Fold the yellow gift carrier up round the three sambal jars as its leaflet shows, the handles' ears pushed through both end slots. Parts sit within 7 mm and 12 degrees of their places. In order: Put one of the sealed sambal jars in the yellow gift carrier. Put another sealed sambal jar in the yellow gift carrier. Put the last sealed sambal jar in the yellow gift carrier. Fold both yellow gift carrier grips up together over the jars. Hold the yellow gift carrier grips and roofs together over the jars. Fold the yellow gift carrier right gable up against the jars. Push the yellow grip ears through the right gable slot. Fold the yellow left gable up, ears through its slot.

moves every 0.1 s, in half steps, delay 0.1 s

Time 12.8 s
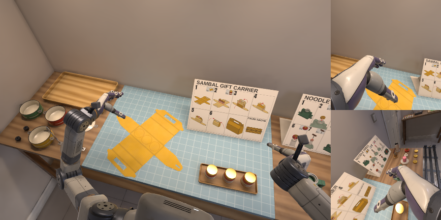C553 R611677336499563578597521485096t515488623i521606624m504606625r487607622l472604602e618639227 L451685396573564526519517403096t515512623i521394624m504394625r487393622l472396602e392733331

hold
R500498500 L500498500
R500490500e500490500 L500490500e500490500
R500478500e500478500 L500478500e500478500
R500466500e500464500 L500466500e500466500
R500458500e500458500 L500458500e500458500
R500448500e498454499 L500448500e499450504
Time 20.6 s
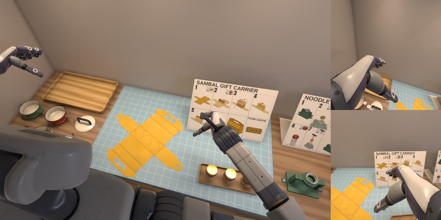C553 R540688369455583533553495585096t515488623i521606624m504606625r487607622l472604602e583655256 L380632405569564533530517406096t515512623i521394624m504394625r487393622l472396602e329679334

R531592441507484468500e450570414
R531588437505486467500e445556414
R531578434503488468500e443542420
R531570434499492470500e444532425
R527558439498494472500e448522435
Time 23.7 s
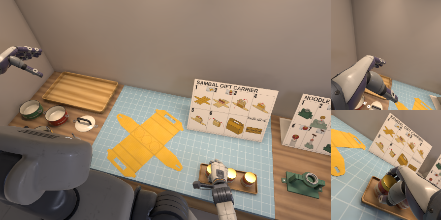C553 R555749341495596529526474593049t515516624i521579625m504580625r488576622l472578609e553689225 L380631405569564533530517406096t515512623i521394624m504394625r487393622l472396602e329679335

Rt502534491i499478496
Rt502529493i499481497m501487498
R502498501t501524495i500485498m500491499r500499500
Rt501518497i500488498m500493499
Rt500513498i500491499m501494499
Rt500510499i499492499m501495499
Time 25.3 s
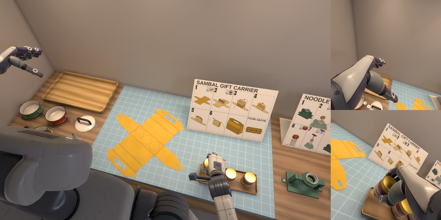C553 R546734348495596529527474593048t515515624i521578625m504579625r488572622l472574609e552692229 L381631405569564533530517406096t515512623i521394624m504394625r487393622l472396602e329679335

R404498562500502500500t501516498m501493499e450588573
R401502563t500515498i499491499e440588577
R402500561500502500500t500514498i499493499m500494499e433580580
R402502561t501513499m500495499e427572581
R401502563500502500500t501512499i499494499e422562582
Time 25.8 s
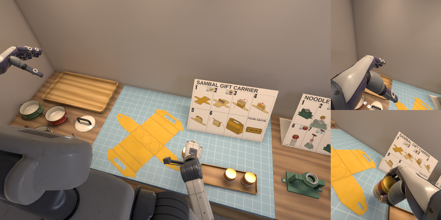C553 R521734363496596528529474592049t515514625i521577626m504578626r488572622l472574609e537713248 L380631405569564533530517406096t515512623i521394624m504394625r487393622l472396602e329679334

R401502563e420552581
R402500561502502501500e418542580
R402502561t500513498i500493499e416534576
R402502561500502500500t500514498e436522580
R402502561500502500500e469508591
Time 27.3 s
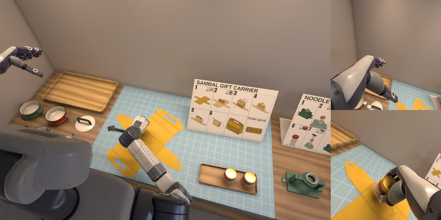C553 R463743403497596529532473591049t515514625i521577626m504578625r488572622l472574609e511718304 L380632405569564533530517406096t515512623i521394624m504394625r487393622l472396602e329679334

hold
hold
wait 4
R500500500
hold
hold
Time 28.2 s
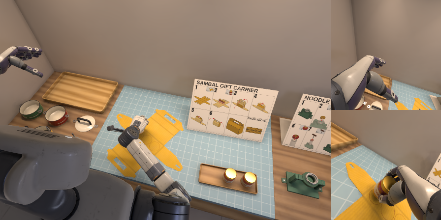C553 R462744404497596529532473591049t515514625i521577626m504578625r488572622l472574609e510718304 L380632405569564533530517406096t515512623i521394624m504394625r487393622l472396602e329679334

hold
R498508499
R500516500
R501522498
R500522500
R500520500
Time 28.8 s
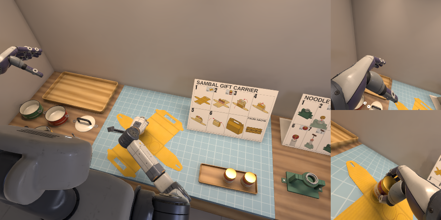C553 R462747404497596529532473591049t515514625i521577626m504578625r488572622l472574609e510719303 L380632405569564533530517406096t515512623i521394624m504394625r487393622l472396602e329679334

R498516499t500511498i500494499m500496499
R501514498t500504500i500498500m500498500
Rt500498500i500501500m500501500r500501500l500501500
R501512498t500496500i500502500m500502500r500503500l500504500
Rt500494500i500503500m500504500r500506500l500506500
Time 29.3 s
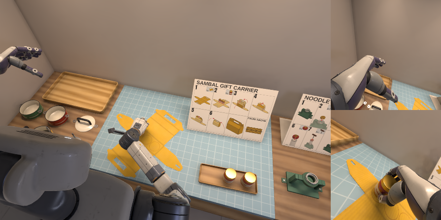C553 R462750404497595530532473591053t516513625i521580626m504581625r488573622l472575609e509719303 L380632405569564534530517406096t515512623i521394624m504394625r487393622l472396602e329679334

Rt500488500i500511500m500512500r500518500l500517499
Rt500491500i500512499m500510500r500515500
Rt500496500i500506500m500505500
Rr500503500
R500488500
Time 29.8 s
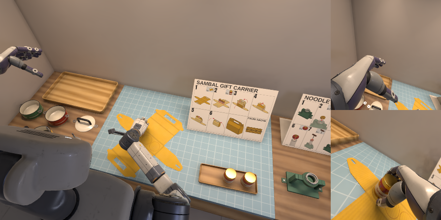C553 R462750404497596529532473591074t515502625i521592625m504591626r488590622l472591609e509719303 L380631405569564533530517406096t515512623i521394624m504394625r487393622l472396602e329679334

R500472500t500499500r500502500l500503499
R500448500
R500426500i500501500m500501500e504492519
R511414495r500501500e511492520
R527414485e529490518
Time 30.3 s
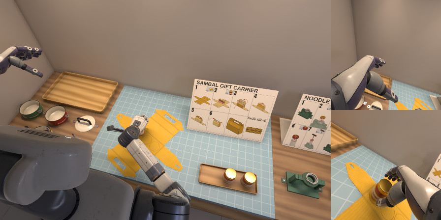C553 R462741404497595530532473591074t515502625i521591626m504591626r488592622l472593608e510718305 L380631405569564533530517406096t515512623i521394624m504394625r487393622l472396602e329679334

R553436469e565488504
R576464453e581494473
R592490444e578502442
R598500441500502500500e577502427
R598504441e581494425
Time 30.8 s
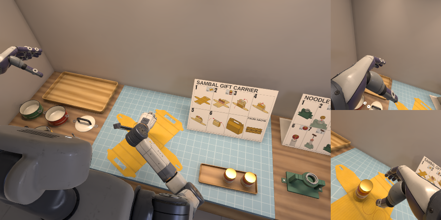C553 R479727394497595530532473591075t515502625i521592626m504592626r488593622l472594608e528717297 L380631405569564533530517406096t515512623i521394624m504394625r487393622l472396602e329679334

R598504441e586484424
R598504441e587474419
R598504441e587464419
R600504440500502500500e587454416
R598502439e586442414
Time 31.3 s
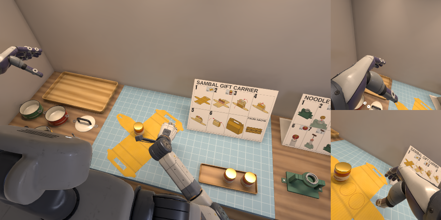C553 R504728379497595530533473590075t515502625i521592626m504592626r488593622l472594608e550710277 L380632405569564533530517406096t515512623i521394624m504394625r487393622l472396602e329679334

R597502440
R598504441
R598504441500502500500
R598504441
R595502444e562382434
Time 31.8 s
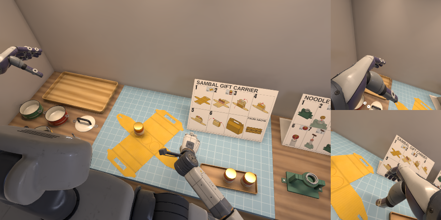C553 R529729364497595530534473590075t515502625i521592626m504592626r488593622l472594608e569688255 L380631405569564533530517406096t515512623i521394624m504394625r487393622l472396602e329679334

R589502447e551380443
R583502450e528402442
R581504449e498440426
R585504447e481462419
R593504442e470470416
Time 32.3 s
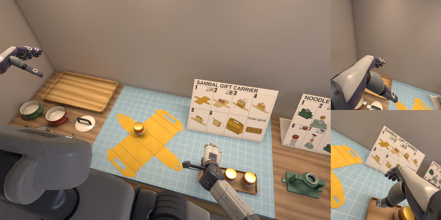C553 R550730350497595530534473590075t515502625i521592626m504592626r488593622l472594608e574667238 L380632405569564533530517406096t515512623i521394624m504394625r487393622l472396602e329679334

R596502442500502500500e463478419
R595502444e463484431
R584502451501502498500e470486448
R565502462e478490465
R544502475e483498476
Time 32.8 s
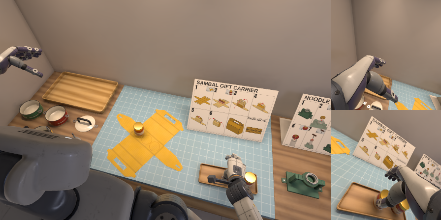C553 R572730337498595531535472589075t515502625i521592626m503592626r488593622l472594608e567662222 L380631405569564534530517406096t515512623i521394624m504394625r487393622l472396602e329679335

R523500487
hold
hold
hold
hold
R499514502e493520500
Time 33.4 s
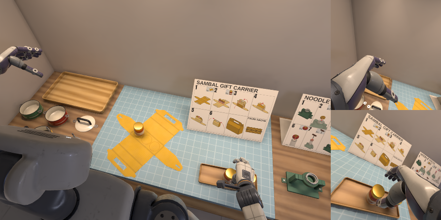C553 R577730334498595531535472589075t515502625i521592626m504592626r488593622l472594608e565662221 L380632405569564533530517406096t515512623i521394624m504394625r487393622l472396602e329679334

R498528503e487536501
R499544504
R498552506
R500558507
R499554509t500505500i500496500m501494500r500495500l500495502
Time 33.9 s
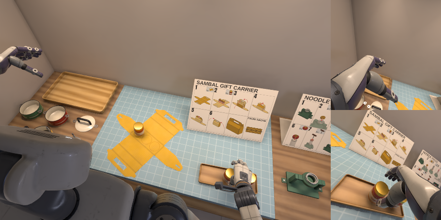C553 R576740336498595530535472589075t515502625i521592626m504592626r488593622l472594608e563672223 L380631405569564533530517406096t515512623i521394624m504394625r487393622l472396602e329679334

R500546507t500511500i500490500m501488500r500489500l500489502
R499536504t500511500i500490500m500488500r500489500l500488501
R499520502t500510500i500490500m500495500r500490500l500491500
Rt500498500i500496500m500495500r500495500l500498499
Rt500498500m500499500r500495500l500498500
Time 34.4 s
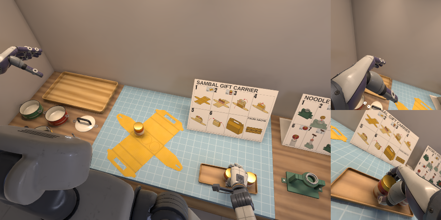C553 R576749337498595530535472589053t515512625i521580626m504580626r488579622l472580609e561677225 L380631405569564533530517406096t515512623i521394624m504394625r487393622l472396602e329679334

Rt500509499i500496499m500497499l500497500
Rt501520497i500491498m500495498
Rt501526495i499487498m500493498
Rt501524496m500492498
R500492500t501526495i499484498m500489498r500496500l500497500
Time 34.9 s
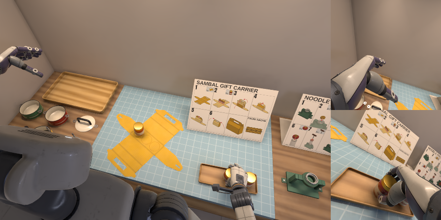C553 R576749337498595530535472589050t516514624i521579625m504579625r488575622l472577609e561677225 L380632405569564533530517406096t515512623i521394624m504394625r487393622l472396602e329679334

R500478500
R499456502
R495436504i500486497m501490498
R478430511t501525496i500487498
R449444525t501523496m501491498
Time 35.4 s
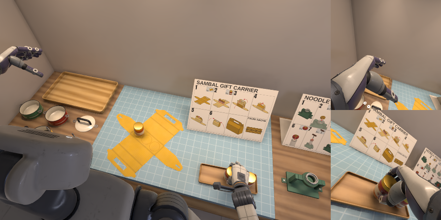C553 R576739337498595531535472589049t515513624i521578625m504578625r488572622l472574609e563672223 L380631405569564533530517406096t515512623i521394624m504394625r487393622l472396602e329679334

R423466537t501522496i499489498
R408486546t501520497m500492499
R403498550t501519497i499490499e476578539
R401502553500498500500e474578548
R402502551t501518498e468578553
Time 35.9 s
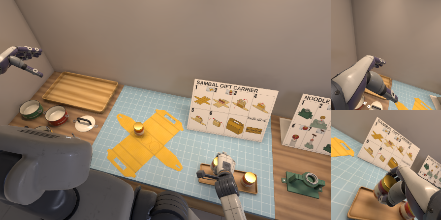C553 R555734347498595530535472589050t515513624i521578625m503578626r488572622l472574609e557688230 L380632405569564533530517406096t515512623i521394624m504394625r487393622l472396602e329679334

R400502550t501517498i500490499m501493499e460580558
R398502549i500491499
R400502550502498501500t501517498i500492499
R399502552t501516498
R400502550500498500500
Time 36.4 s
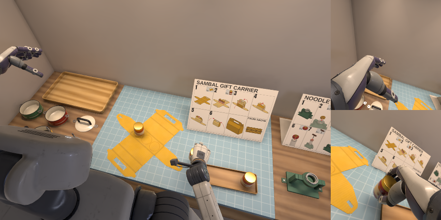C553 R533735359498595531534472590050t515512625i521577626m504578626r488572622l472574609e547705242 L380632405569564533530517406096t515512623i521394624m504394625r487393622l472396602e329679334

R400500550
R400500550500498500500m500494498
R400502550
R400502550e429534568
R403502550500498500500
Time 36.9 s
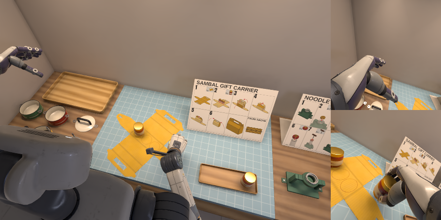C553 R505735373498595530533472590050t515512625i521577626m504578625r488572622l472574609e525721263 L380632405569564533530517406096t515512623i521394624m504394625r487393622l472396602e329679334

R406504549t501518498m501493499e448518569
R409508547i499491499e462510569
R419512544499498502500e481502570
R430518542e497496568
R443526541e511490568
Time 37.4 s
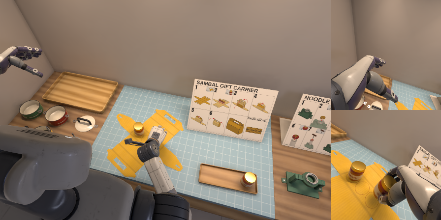C553 R482738385497595530532473591050t515513625i521578626m504578626r488572622l472574609e516723281 L380632405569564533530517406096t515512623i521394624m504394625r487393622l472396602e329679334

R458528537502500501500e516488562
R468526529e510490546
R480518518t501516498i499492499
hold
hold
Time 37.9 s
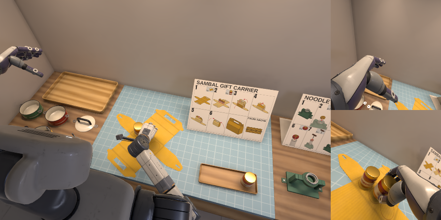C553 R474744393496595530532472590050t515513625i521578626m504578626r488572622l472574609e518721291 L380632405569564533530517406096t515512623i521394624m504394625r487393622l472396602e329679334

hold
hold
R500508500e505498503
R498516499e510496507
R498520499e508496503
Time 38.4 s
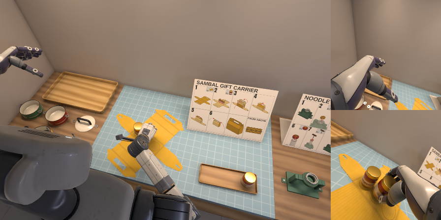C553 R473746393496595530532472591050t515512625i521578626m504578626r488572622l472574609e519721291 L380632405569564533530517406096t515512623i521394624m504394625r487393622l472396602e329679334

R500520500e503500499
R498518499e499500497
R498516499t501513499i500494499m500495499
R500510500t500504500i500498500m500498500
Rt500499500i500501500m500501500r500501500l500501500
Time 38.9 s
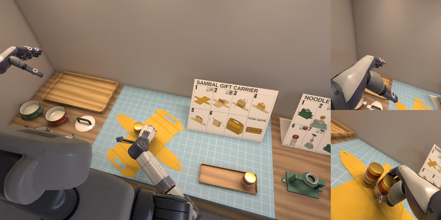C553 R473749393496595531532472590051t516512625i521579626m504579626r488572622l472574609e519721291 L380631405569564533530517406096t515512623i521394624m504394625r487393622l472396602e329679334

R500506500498500499500t500497500i500503500m500503500r500504500l500504500
Rt500495500i500504500m500505500r500506500l500506500
Rt499489499i500512499m500512499r500514500l500517499
Rt499493500i500510500m500509500r500514500
Ri500505500r500512499
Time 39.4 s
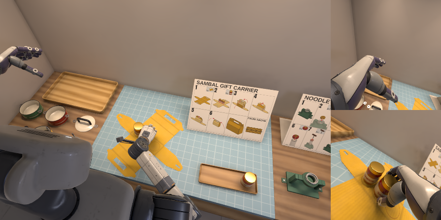C553 R473750393497595530532473591072t515502624i521590625m504590625r488585622l472591609e519721291 L380632405569564533530517406096t515512623i521394624m504394625r487393622l472396602e329679334

Ri500501500m500501500
R500488500
R500472500i500501500m500501500r500501500l500501500
R500446500m500501500
R501424498t500499500i500501500m500501500r500501500l500502499
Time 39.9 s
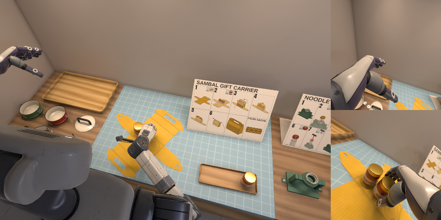C553 R473745393497595530532472591074t515502625i521592626m504591626r487592621l472592608e519721292 L380632405569564533530517406096t515512623i521394624m504394625r487393622l472396602e329679334

R515412493r500501500
R533414484500502500500e524492511
R561438471500504500500e547492488
R585468457500506500500e564490459
R601494448500508500500e576488436
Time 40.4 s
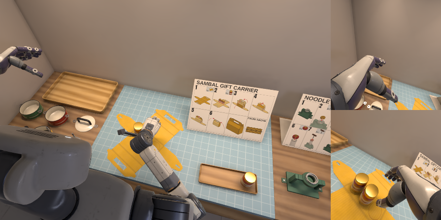C553 R484728387497595530534472590075t515501625i521592625m504592626r487592621l473591608e527719290 L380632405569564533530517406096t515512623i521394624m504394625r487393622l472396602e329679334

R605500446500508500500e580480426
R605502446500508500500e581474425
R605504446501508498500e582464420
R604504448501508498500
R604502448500506500500
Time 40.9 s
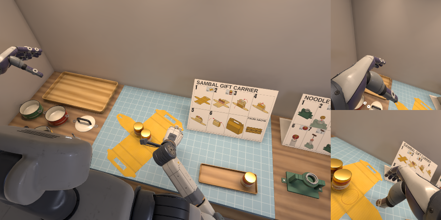C553 R511728374500595531540471587075t515501625i521592625m504592626r487592621l473591608e547711271 L380631405569564533530517406096t515512623i521394624m504394625r487393622l472396602e329679334

R607504447500506500500
R607504447500508500500
R605504446500508500500e564418420
R605502446500508500500e559408424
R605502446500508500500e550404427
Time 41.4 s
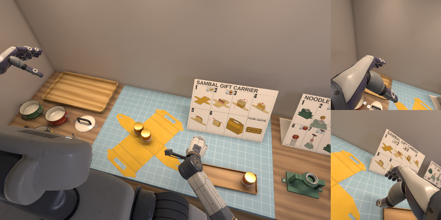C553 R537729360501595532546471584075t515501625i521592625m504592626r487592621l473591608e564692250 L380631405569564533530517406096t515512623i521394624m504394625r487393622l472396602e329679334

R604502448500508500500e536408430
R604504448499508497500
R604504448499508497500
R605504446500508500500
R605502446500508500500
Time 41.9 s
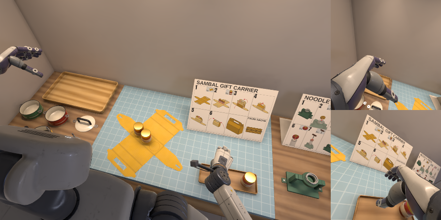C553 R561729348503595531550471582075t515501625i521592625m504592626r487592621l473591608e569676236 L380631405569564533530517406096t515512623i521394624m504394625r487393622l472396602e329679334

R605502446501508498500e472478442
R605502446501508498500e464496446
R601504448500508500500e465504456
R593502452500506500500e471504468
R578502461501506498500e479504478
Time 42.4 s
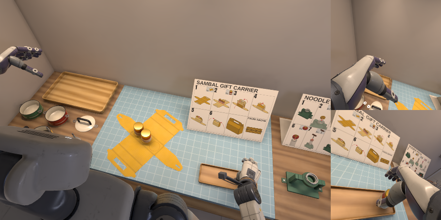C553 R589730334505595532556471578075t515501625i521592625m504592626r487592621l473591608e562670220 L380631405569564534530517406096t515512623i521394624m504394625r487393622l472396602e329679334

R556502471e487502487
R533502484e495502494
R513500495e497502498
hold
hold
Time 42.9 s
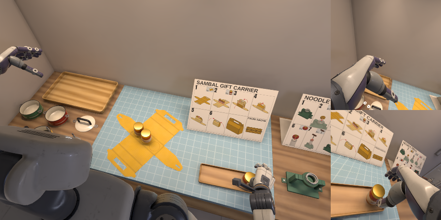C553 R597730330506595532557470577075t515501625i521592625m504592626r487592621l473591608e560670219 L380631405569564533530517406096t515512623i521394624m504394625r487393622l472396602e329679334

hold
R500514500e492520502
R501528503e487536505
R501544506e485544511
R500552507e489540516
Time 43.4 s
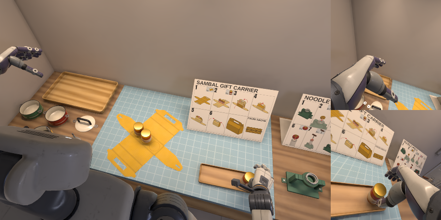C553 R597735330506595532557470577075t515501625i521592625m504592626r487592621l473591608e558675220 L380632405569564533530517406096t515512623i521394624m504394625r487393622l472396602e329679335

R500558507e490536518
R500556507t500505500i500495500m500494500r500494500l500494501
R503546507t500511500i500488500m500488500r500488500l500487501
R501536506i500488500m500488500r500488500
R501520503t500510500i500490500m500495500r500495500
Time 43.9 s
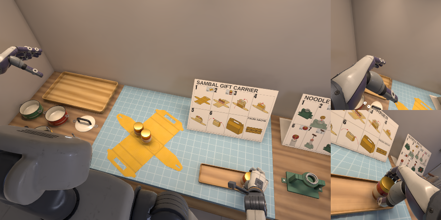C553 R598747332506595532557470577059t515509625i521583626m504583626r487584621l473580611e556682223 L380631405569564533530517406096t515512623i521394624m504394625r487393622l472396602e329679334

Rt500503500m500495500r500495500l499500499
Ri500498500m500498500r500494500l499498500
Rt501512499i499494499m500495499l500498500
Rt502523496i499489498m500494498
Rt502525496i499487498m500493498
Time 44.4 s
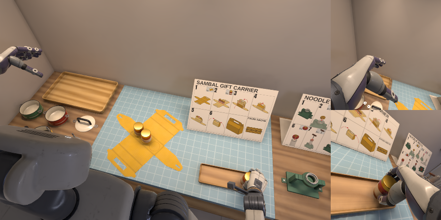C553 R598748332506595532557471577051t515513625i521579625m504579626r488575621l473577609e556684224 L380632405569564533530517406096t515512623i521394624m504394625r487393622l472396602e329679334

Rt501526495i500484498m501489498r500498500l500498500
R500492500r500496500l500497500 L503504502500502500500
R500478500r500497500l500497500 L507510507501506503500
R499454502 L517520514501510506500
R495432504t501524496i499486498m500491498 L524532519500516510500
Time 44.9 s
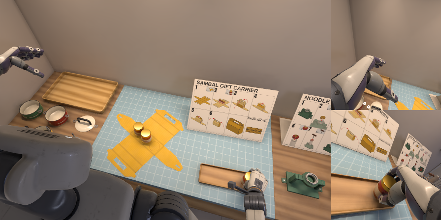C553 R598744332506595532557471577050t515513625i522578626m504578626r488571621l473573609e557681223 L382633406569565531526518405096t515512623i521394624m504394625r487393622l472396602e330679335

R472430512500498500500t501522496i499488498 L530542523499522512500
R440446524500496500500t501520496m500492498 L533550525499524512500
R413470535500494500500t501519497i499489498 L536554525501526513500
R400488540500492500500t501518497i500490498e477544513 L537556523501526513500
R395498544500490500500m500493499e478548521 L536558522500526514500
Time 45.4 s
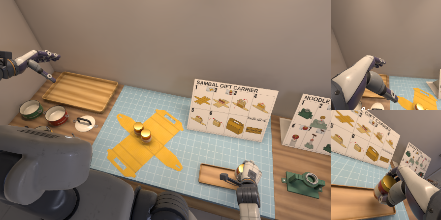C553 R582733338505595532554471579050t514513624i521578625m504578625r488571621l473573609e554684222 L391646412567572517503519402096t515512623i521394624m504394625r487393622l472396602e333683336

R393502543500490500500e475552526 L535558519500526514500
R392502545500490500500t502521497i499490499e471558531 L536560515500526514500
R393502543500490500500e469556535 L533560513501526513500
R393502543500490500500e468556539 L531560512501526513500
R391502542502492501500e466556542 L529560510501524513500
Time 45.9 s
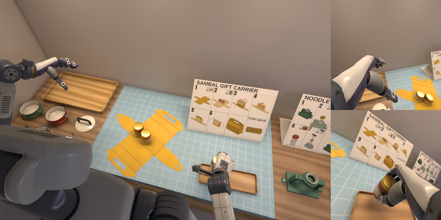C553 R555734349503595532547471583050t515513624i521578625m503578626r488571621l473573609e546699230 L399661415560580502478518404096t515512623i521394624m504394625r487393622l472396602e338686338

R391502542501492503500t501520497e461558546 L529562508501524513500
R394502541499490502500e458554551 L528560505501526513500
R393500543500490500500t501519497e453552555 L527560504500526514500
R392502545500490500500t501518497 L523560501500526514500
R393502543500492500500 L522560500501526513500
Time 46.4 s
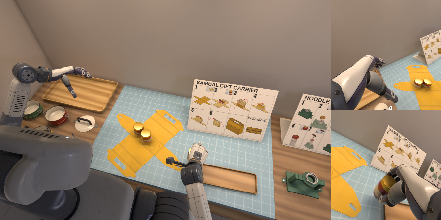C553 R530735359500595532542471586050t515513624i521578625m503578626r488571621l473573609e537710241 L405676416550586491458515411096t515512623i521394624m504394625r487393622l472396602e341688340

R393502543500490500500 L519560501501526513500
R393502543502490501500 L517560500501526516500
R396502542501492503500 L517560500500526514500
R402506540499492502500e441524554 L516558499501526513500
R408510541500492500500t501519497m501493498e466516557 L514558497501526513500
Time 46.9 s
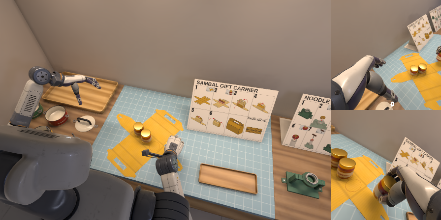C553 R501736371497595532535471589050t515513624i521578625m503578626r488571621l473573609e518722258 L410693416534592480435508425096t515512623i521394624m504394625r487393622l472396602e346689343

R423518542e486510556 L509556497501524513500
R437526542e500506556 L509554497501524513500
R453530536e503502548 L507546497501522513500
R466526528t501521497e506500538 L504534498500516510500
R478518519e506500526 L502522497501510506500
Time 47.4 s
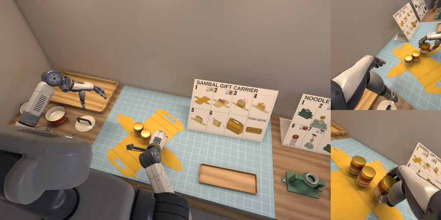C553 R487742380497595532533471590050t515513624i521578625m504578626r488571621l473573609e516723269 L411704415521595476422501438096t515512623i521394624m504394625r487393622l472396602e349690345

hold
hold
hold
hold
Le483482503
Le465464505
